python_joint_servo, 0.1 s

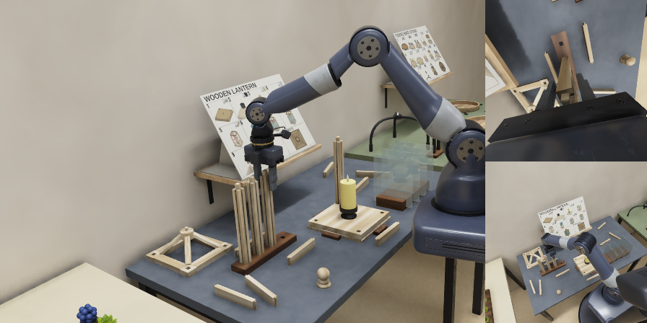R joints -16 47 66 0 67 -61, 580 154 939, 0 0 -100, -98 21 0, 42. Torso joints 494. Base. Camera -58 1351 1462, 49 -82 -31, -87 -48 -9
arm.servo_j([-0.288, 0.814, 1.153, 0.000, 1.178, -1.071])
arm.gripper.move(0.042)
torso.move(0.494)
base.move(0.000, 0.000, 0.000)

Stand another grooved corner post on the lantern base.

arm.servo_j([-0.290, 0.812, 1.157, -0.007, 1.171, -1.067])
arm.gripper.move(0.002)
